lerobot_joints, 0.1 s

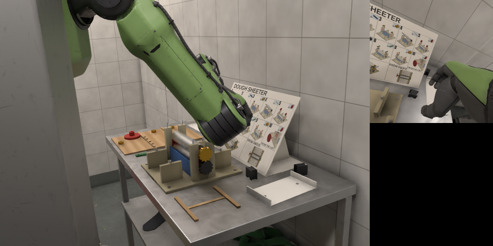R joints -2 36 119 -105 84, 414 -399 214, 12 3 -99, 23 -97 0, 51, tips 15 14 124, 21 79 125, 4 80 125, -13 80 122. Torso joints 915. Base. Camera -632 -387 533, 95 13 -28, 12 -99 -6
{"j1.pos": -1.6, "j2.pos": 35.8, "j3.pos": 119.3, "j4.pos": -104.6, "j5.pos": 84.3, "grip.pos": 53, "thumb_x.pos": 14.9, "thumb_y.pos": 13.7, "thumb_z.pos": 124.3, "index_x.pos": 21.0, "index_y.pos": 79.3, "index_z.pos": 125.2, "middle_x.pos": 3.7, "middle_y.pos": 79.7, "middle_z.pos": 125.2, "ring_x.pos": -13.0, "ring_y.pos": 79.9, "ring_z.pos": 121.9, "t1.pos": 914.6, "forward.pos": 0.0, "left.pos": 0.0, "turn_left.pos": 0.0}

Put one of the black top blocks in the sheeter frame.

{"j1.pos": -1.6, "j2.pos": 35.8, "j3.pos": 119.4, "j4.pos": -104.8, "j5.pos": 84.3, "grip.pos": 53, "thumb_x.pos": 15.0, "thumb_y.pos": 13.5, "thumb_z.pos": 124.3, "index_x.pos": 21.1, "index_y.pos": 79.1, "index_z.pos": 125.2, "middle_x.pos": 3.6, "middle_y.pos": 79.7, "middle_z.pos": 125.2, "ring_x.pos": -12.9, "ring_y.pos": 80.8, "ring_z.pos": 121.9, "t1.pos": 914.6, "forward.pos": 0.0, "left.pos": 0.0, "turn_left.pos": -1.9}
